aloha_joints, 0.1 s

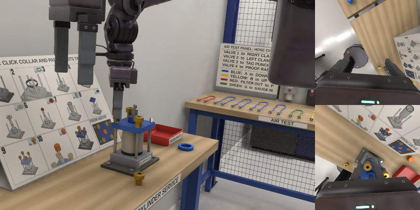R joints 100 12 -112 82 -71 13 122, 513 -31 144, 0 0 -100, 62 -78 0, 33. L joints 141 60 -128 124 -84 23 27, 392 273 287, 0 0 -100, 86 -50 0, 110. Torso joints 786. Base. Camera 26 678 358, 45 -87 -21, -88 -48 8
[2.460, 1.051, -2.229, 2.171, -1.464, 0.408, 0.472, 1.00, 1.750, 0.202, -1.960, 1.427, -1.246, 0.220, 2.129, 0.30, 0.786, 0.000, 0.000, 0.000]

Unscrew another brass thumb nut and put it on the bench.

[2.461, 1.051, -2.228, 2.170, -1.465, 0.409, 0.472, 1.00, 1.746, 0.202, -1.953, 1.419, -1.254, 0.219, 2.461, 0.30, 0.786, 0.000, 0.000, 0.000]
